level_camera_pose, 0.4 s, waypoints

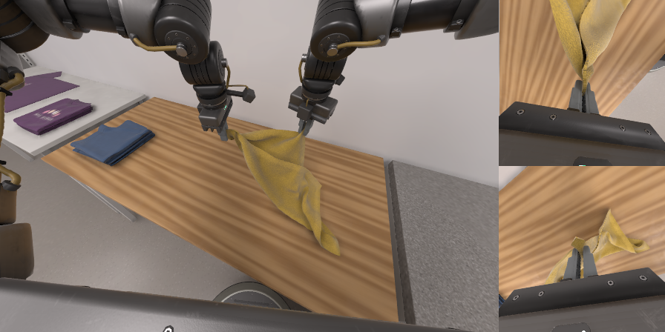R 171 313 434, 7 98 18, 76 7 -64, 7. L -75 313 406, 7 98 18, -22 19 -96, 3. Base. Head 5 48. Camera 738, 0 74 67, 100 0 0
R543578358507598518576507436007 L481578351507598518478519404003 B500500500 E500500

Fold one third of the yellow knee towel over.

R544561356506596526571514431008 L481561355507596526484527405000 E501500
